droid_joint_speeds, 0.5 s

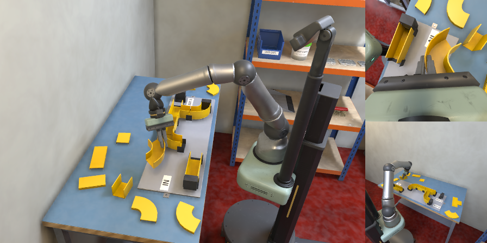R joints -52 31 -24 84 37 83 62, 409 390 141, -39 26 -88, 65 76 -6, 5. Torso joints 398. Base. Camera -139 1255 980, 39 -72 -58, -87 -49 3

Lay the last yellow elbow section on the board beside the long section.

[0.31, -0.11, 0.05, 0.33, -0.29, 0.46, -1.13, 1.00, -0.001, 0.000, 0.000, 0.000]
